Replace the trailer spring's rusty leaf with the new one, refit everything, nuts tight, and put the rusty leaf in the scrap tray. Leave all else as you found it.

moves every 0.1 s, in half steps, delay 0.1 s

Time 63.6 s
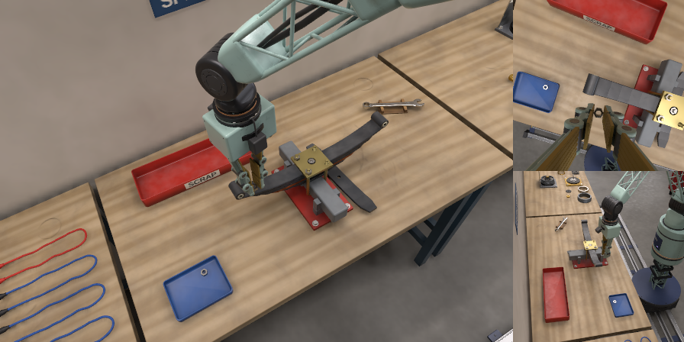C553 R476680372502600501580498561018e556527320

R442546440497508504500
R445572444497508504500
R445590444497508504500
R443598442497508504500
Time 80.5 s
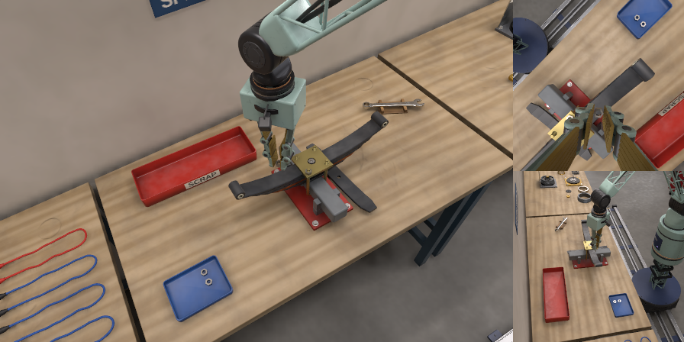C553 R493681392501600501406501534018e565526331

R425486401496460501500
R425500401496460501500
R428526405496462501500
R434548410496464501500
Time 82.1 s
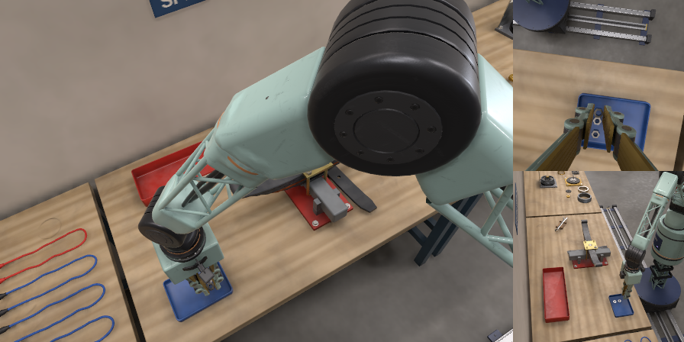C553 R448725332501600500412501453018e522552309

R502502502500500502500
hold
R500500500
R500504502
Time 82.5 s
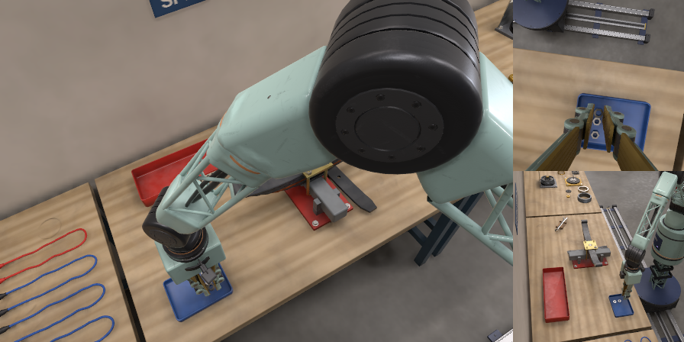C553 R449725333500600500412500453018e522551309

R498520500
R498538500500502500500
R498542500
R498530500500502502500
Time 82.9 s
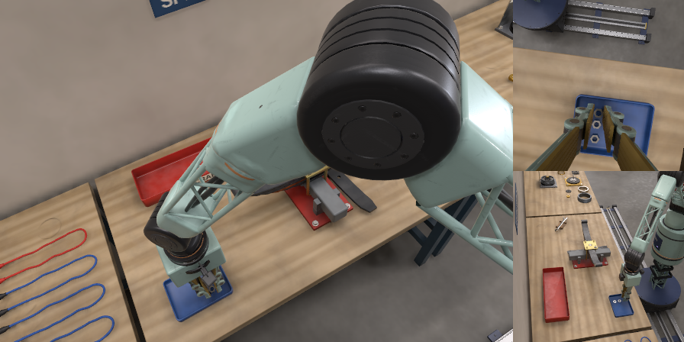C553 R448731333501600500411501454018e519556310

R500518500
R500510500500500500510
R500504500500500500505
hold
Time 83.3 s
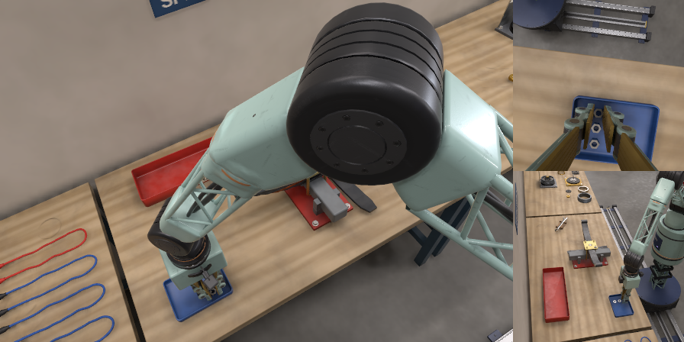C553 R448734333500600500411500454018e518557310

hold
hold
hold
R500476500
R504448503
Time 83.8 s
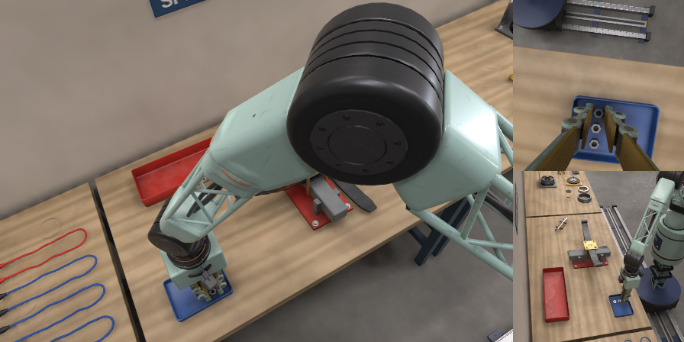C553 R448733333500600500411500454023e519556310

R520426519500506500500
R537422537500512500500
R557424556500518500500
R567426568500522498500
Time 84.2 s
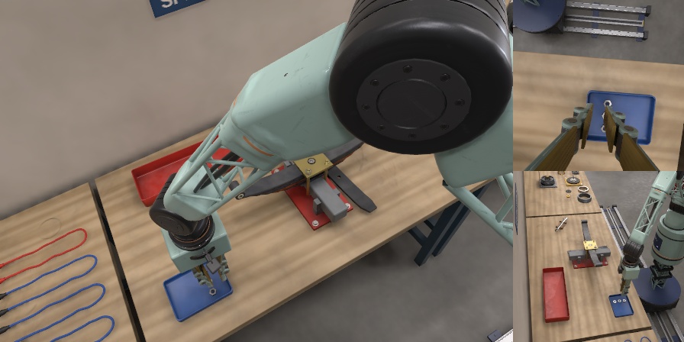C553 R455716340499600501408499462023e530544312

R573430572498524498500
R573428572499524496500
R575428575501524496500
R573428574501524496500
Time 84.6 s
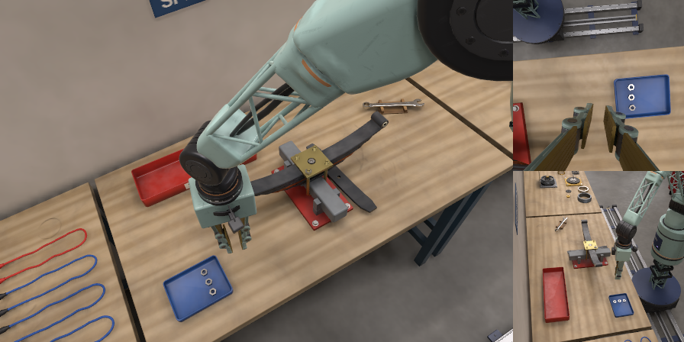C553 R471701355498600500402498479023e547532318

R575432575501524496500
R577436575501524496500
R578450579501526496500
R583468584501526494500
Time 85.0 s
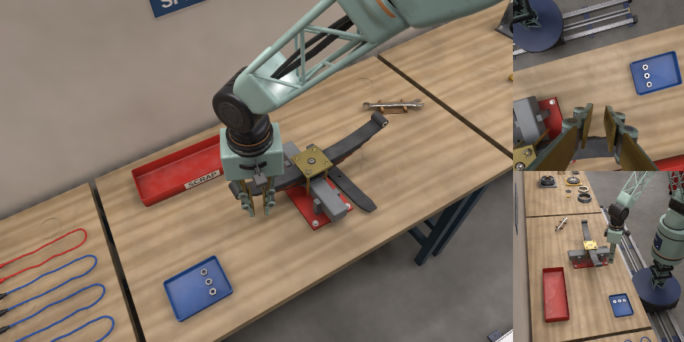C553 R487687371498600500400498497023e562524323

R587490589501528494500
R589504591501528496500
R589508589501528496500
R583510584503526496500
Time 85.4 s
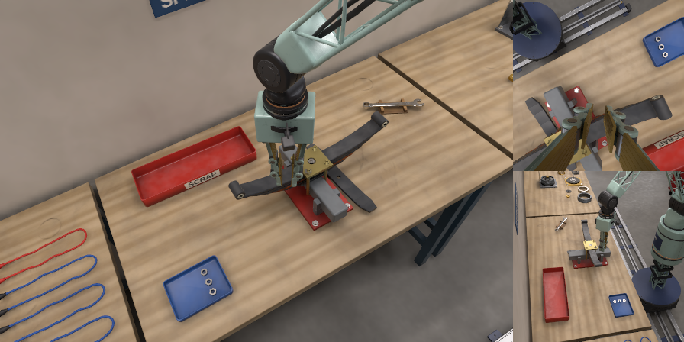C553 R506686390499600499402499518023e572523332

R566516565503522496500
R546522547503516496500
R521532525
R507538507
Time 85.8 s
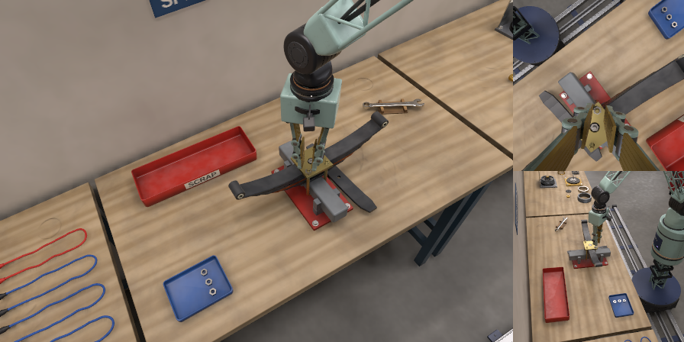C553 R517691401499600498404500529023e576524340

R500538500
R500532500
R500518500
R500506498502500500500
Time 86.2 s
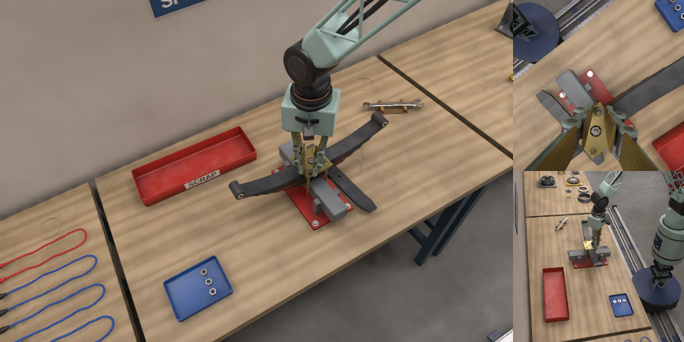C553 R517697401500600499404501529023e573527342

R500500500
hold
hold
hold
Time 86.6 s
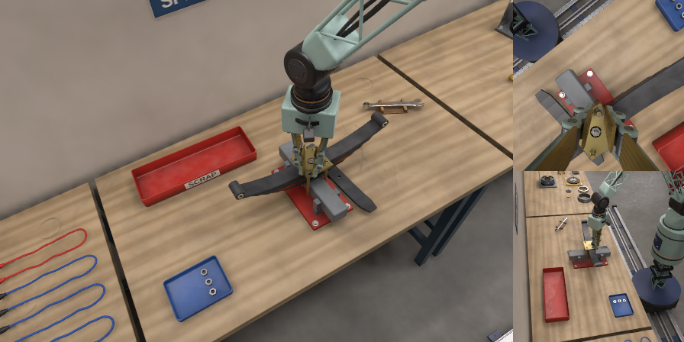C553 R517697401500600500404500529023e573527342

R502500512
R507500523
R513500520
R514500504
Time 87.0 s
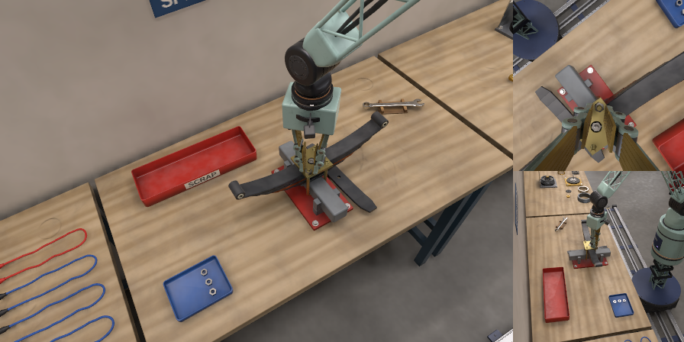C553 R518697404500600500404500529023e574528344

R500500470
R488500442
R480500451
R480500487
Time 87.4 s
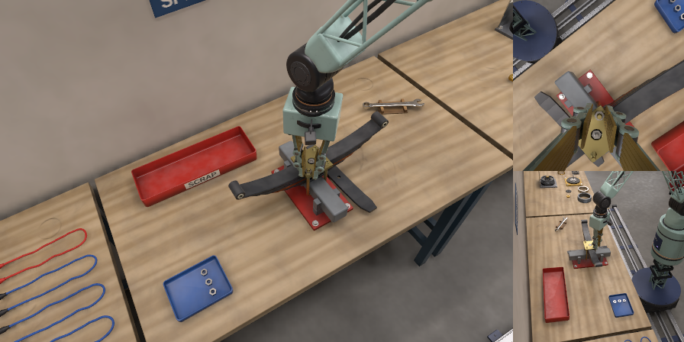C553 R516697396499600501404499529023e573526339

R493502535
R512500560
R522500547
R521502511
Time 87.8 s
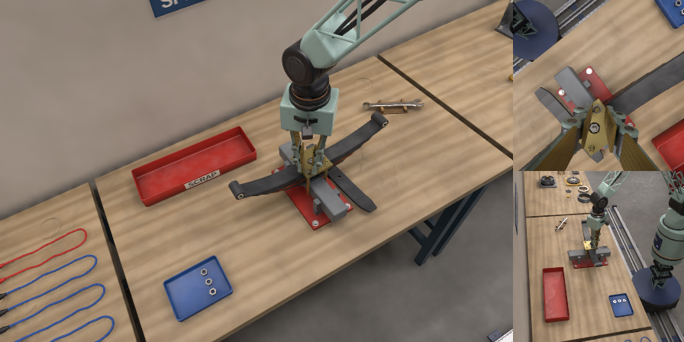C553 R518697405500600500404500529023e573528344

R505500462
R488500440
R479500449
R480500487
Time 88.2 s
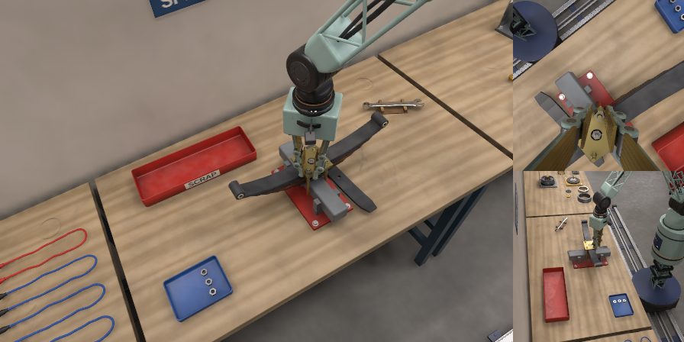C553 R516697396499600501404499529023e573526339

R493500535
R514500560
R522500549
R521502511
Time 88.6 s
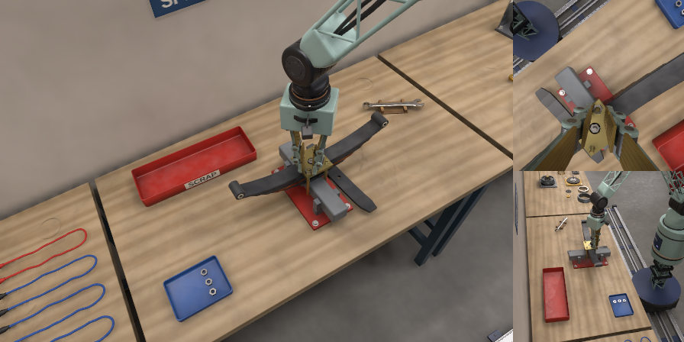C553 R518697405501600499404501529023e573528344

R505500462
R488498438
R478500451
R480500487
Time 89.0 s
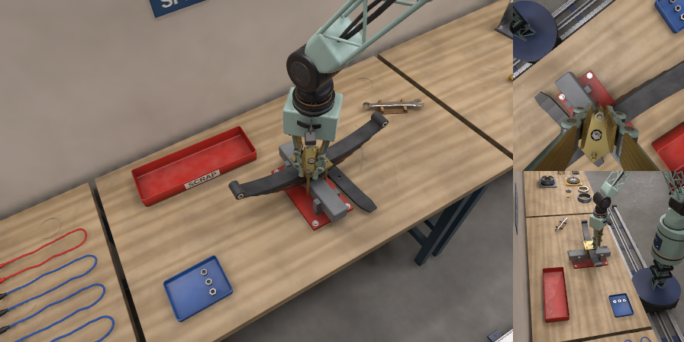C553 R516697396499600502404499529023e573525339

R493500537
R514500560
R522500549
R521502511
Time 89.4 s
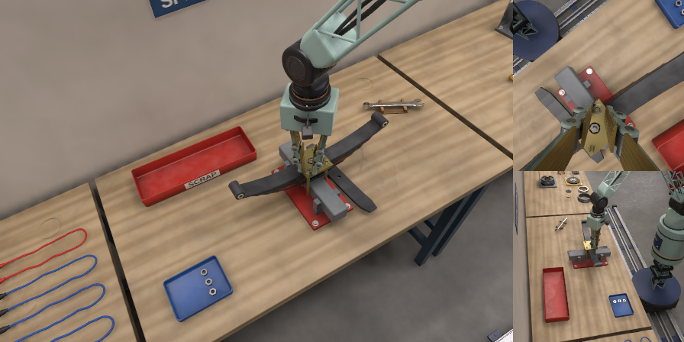C553 R518697405500600499404500529023e573528344

R505500462
R488500440
R478500451
R482500487
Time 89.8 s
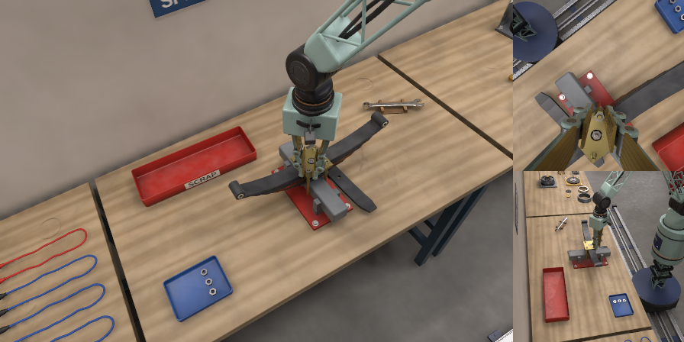C553 R516697397500600501404500529023e572526339

R493500535
R512500560
R522502549
R521500511
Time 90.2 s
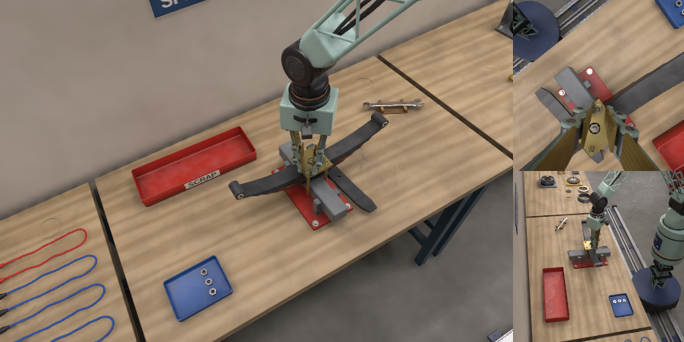C553 R518697405500600499404500529023e573528344

R505498462
R488500440
R479500449
R479502489
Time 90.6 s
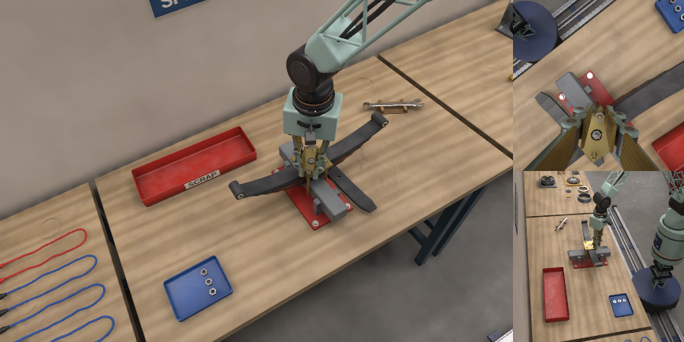C553 R516697396500600501404499529023e572526339

R495500536
R514500560
R522500547
R521502509
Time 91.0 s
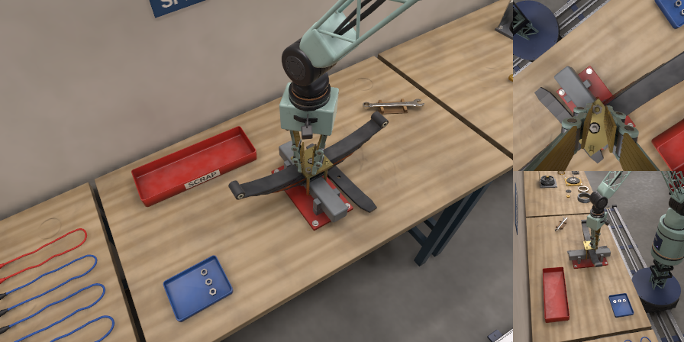C553 R518697405501600499404501529023e573528344

R505500462
R490500438
R491498448
hold
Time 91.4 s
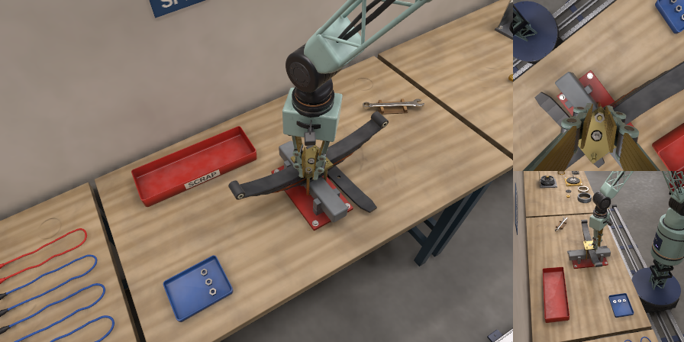C553 R516697396500600501404499529024e573525339

hold
R504500499
hold
hold
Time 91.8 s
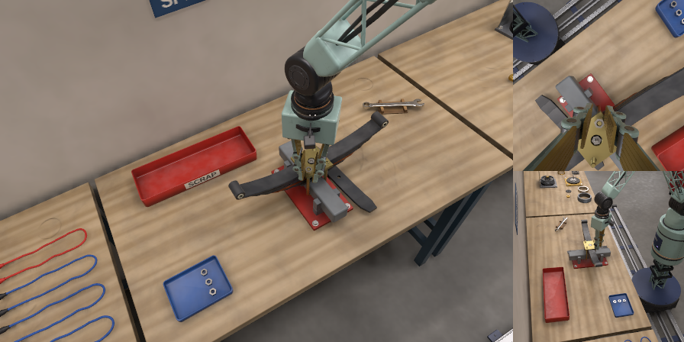C553 R517697396500600500404499529024e573525339

R492502503
R483502510
R493500537
R514500558
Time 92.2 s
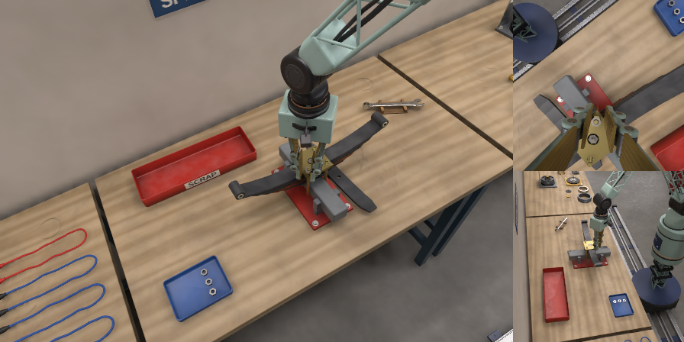C553 R515697399501600500404501529024e572527341

R524500548
R523502509
R505498462
R488500440
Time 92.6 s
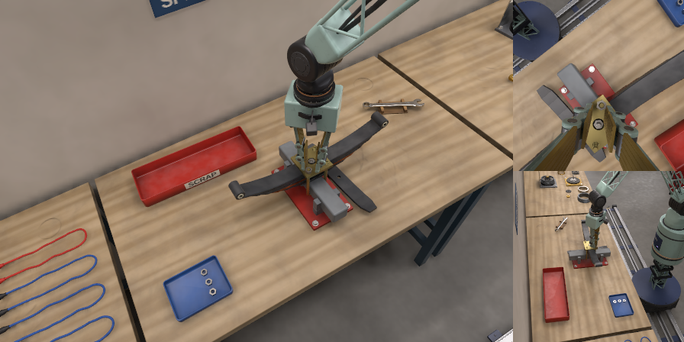C553 R518697402499600499404500529024e574527343

R486500458
R493500495
R499500520
R503500523
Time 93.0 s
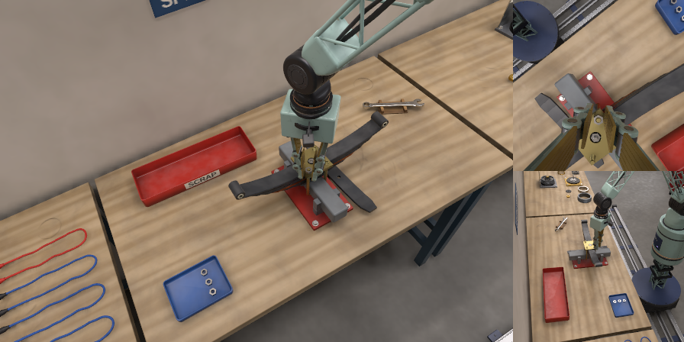C553 R516697399500600500404500529023e572527340

R504500515
hold
hold
hold
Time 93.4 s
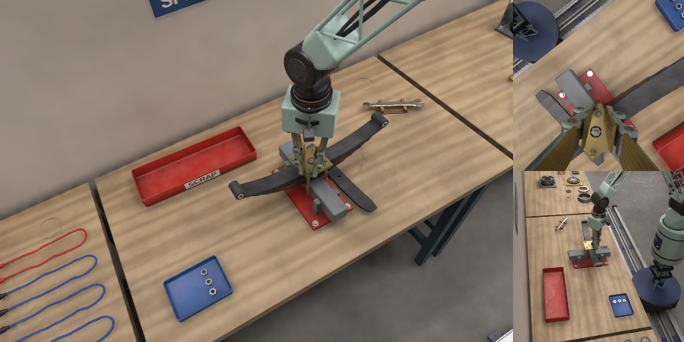C553 R517697401500600500404500529023e573527342

R500498500500520500500
R500496500500540500500
R500494500500548500500
R500496500500544500476
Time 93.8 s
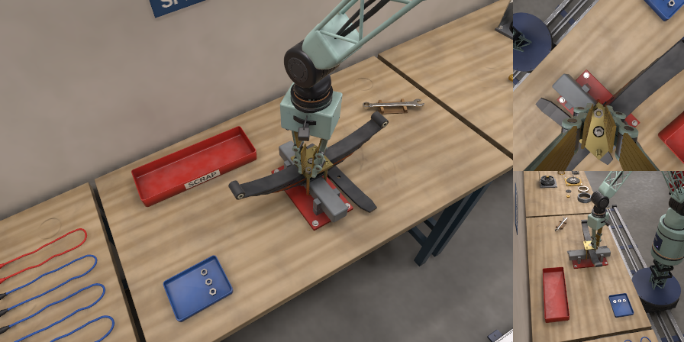C553 R517697401500600500414500551023e573527341

R500498500500526500500
hold
hold
R500500500500500500500
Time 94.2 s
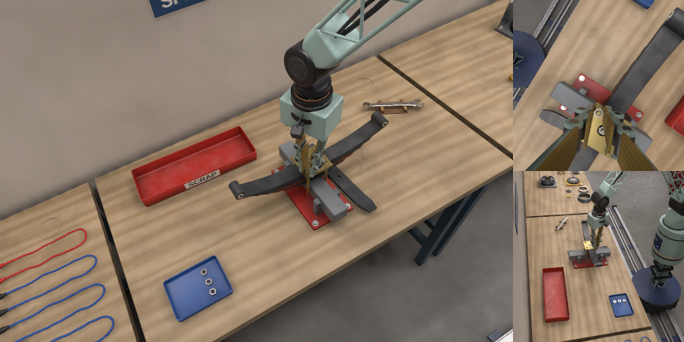C553 R517696401500600500420500560018e573527341

hold
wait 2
R500498500500466500500
R500496500500432500500
R500496500500420500500
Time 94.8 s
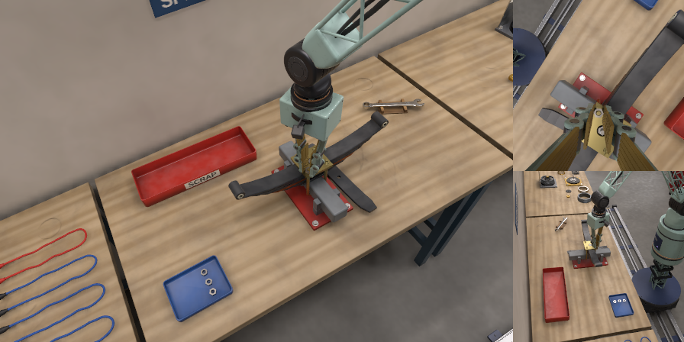C553 R517696401500600500411500546018e573527341

R500496500500420500500
R500498500500436500500
R500498498500468500500
hold
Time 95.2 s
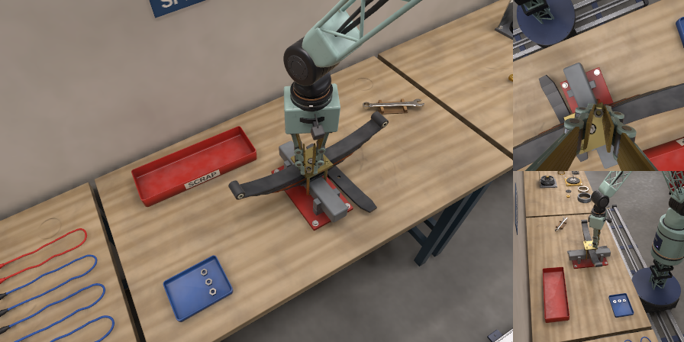C553 R517695401500600500400500496018e573526341

R500500500500500500500
hold
R500498500
R500494500
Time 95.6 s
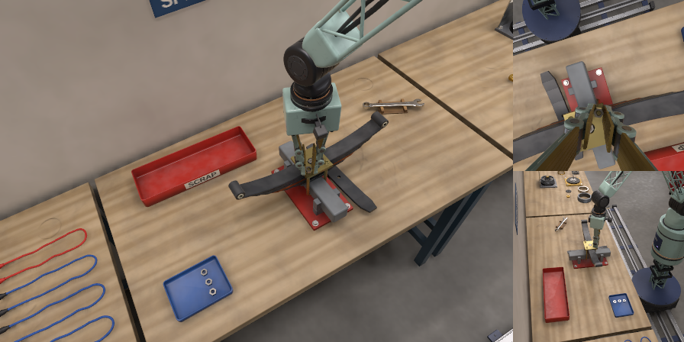C553 R517695401500600500400500495018e573526341

R500490500
R500486500
R498480498
R495468495
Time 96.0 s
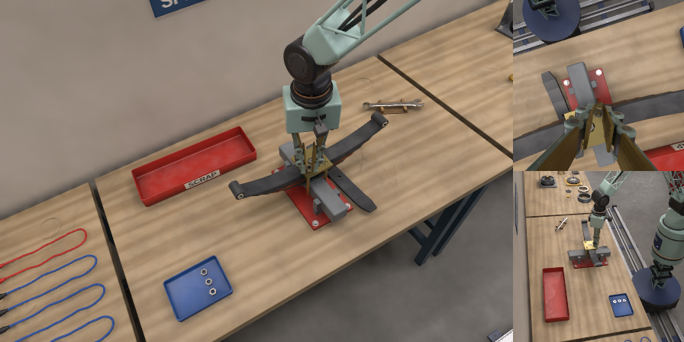C553 R517693401500600500400500495018e575525339

R480462485500496500500
R454464466500492500500
R426470448500490498500
R406472435500488498500
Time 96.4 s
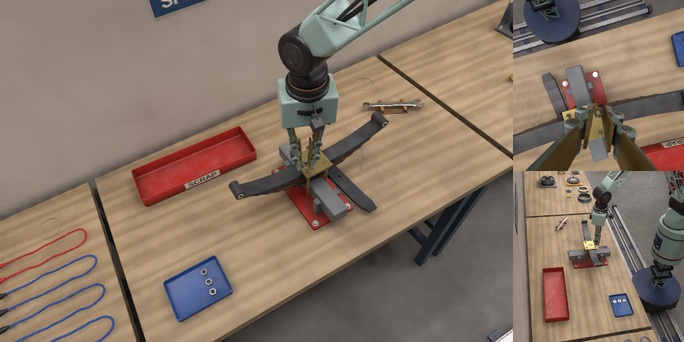C553 R510685396500600500400500492018e573523333

R399474428498486500500
R397478425498486502500
R395486425497486504500
R395500425497484504500
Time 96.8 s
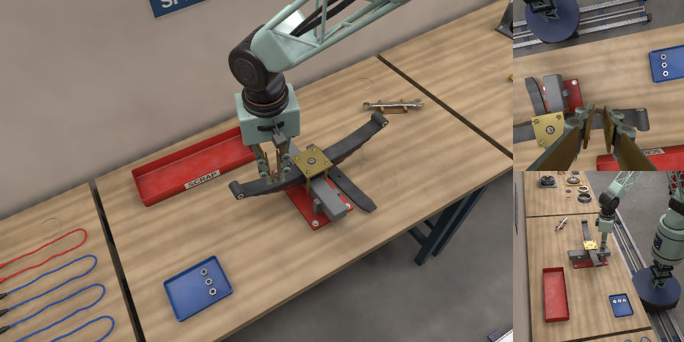C553 R488680380502600501402502482018e562524324

R397522425497484504500
R403548430497486504500
R410566435497488504500
R415578440497488506500
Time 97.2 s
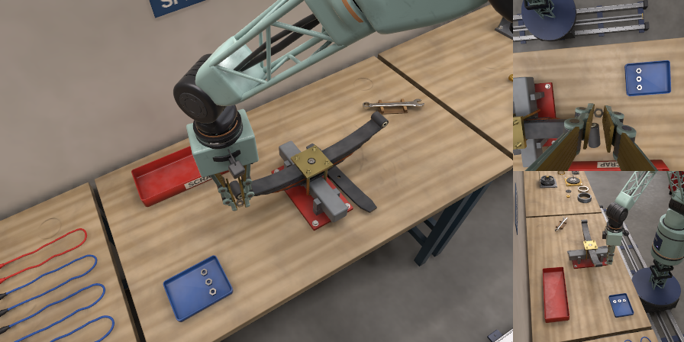C553 R467686365502600501404503471018e547533319

R417582440497488506500
R417584442499488506500
R417584442499490504500
R417584442499490504500
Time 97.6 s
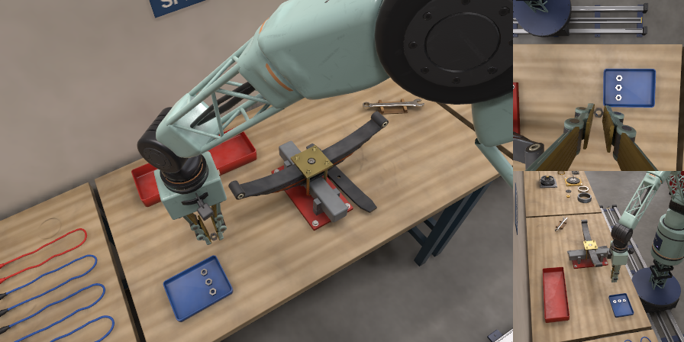C553 R449703352502600500407502463018e530546316

R421584443499488506500
R426578448499488506500
R441566458499492506500
R461548473499496506500
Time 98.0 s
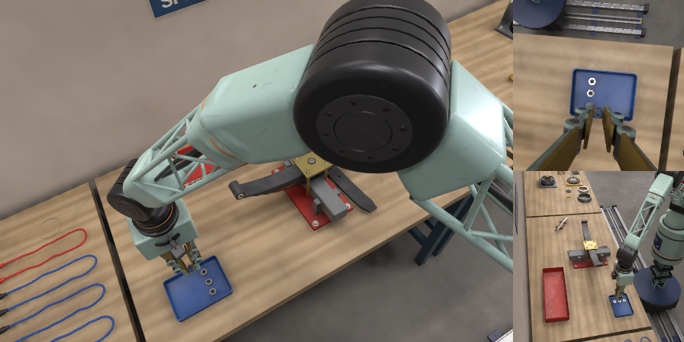C553 R433720340502600500410502456018e515561311

R482530487499498506500
R494512499
hold
R502500502
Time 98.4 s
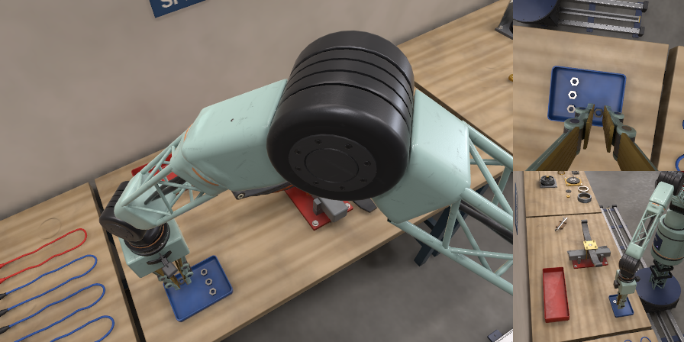C553 R429725337500600500411500455018e514563311

hold
R500510500
R498528500500498498500
R498540500
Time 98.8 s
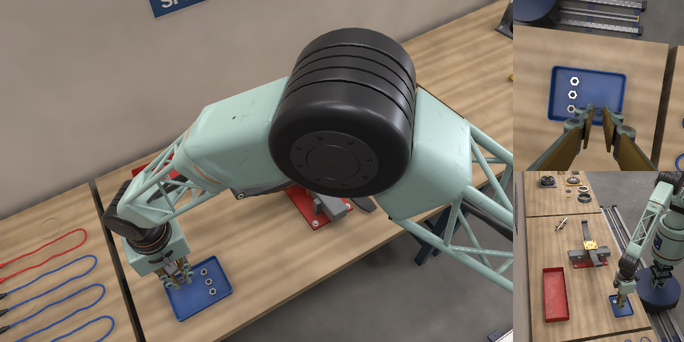C553 R429726338500600500411500454018e512564311

R500538500
R500526500
R500516500
R500508500500500502510
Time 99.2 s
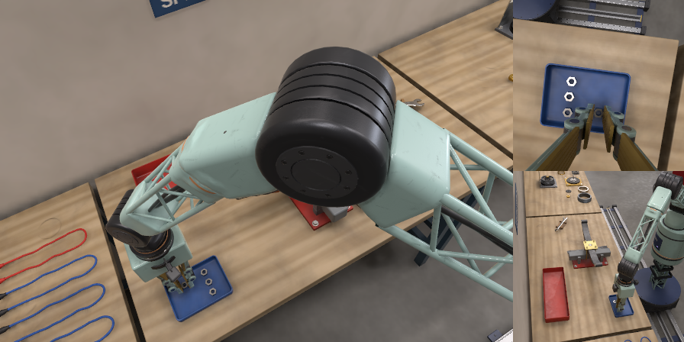C553 R429734337501600500411501454018e510568312

R500502500500500502505
hold
hold
hold
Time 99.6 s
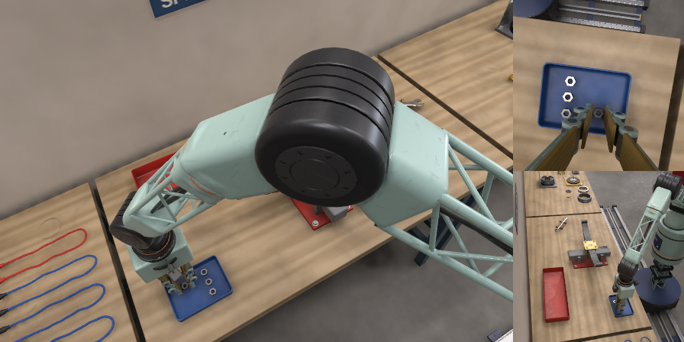C553 R429734337500600500411500454023e510568312

hold
R500472500
R505444505500502500540
R526420520500512500540
R547416539500524498540
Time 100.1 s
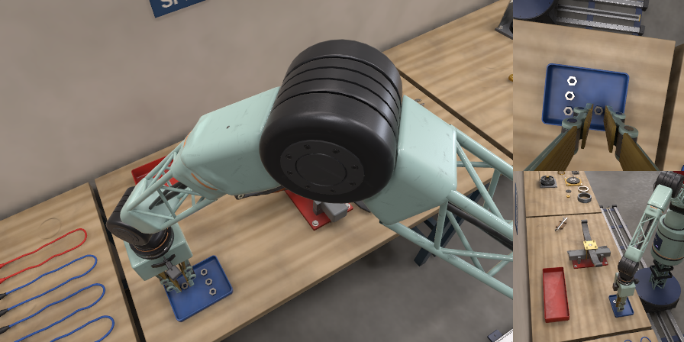C553 R430726338499600500411500455023e515561312

R567414556498532498540
R578416563498538498540
R582420568498540498540
R582420566500540498540
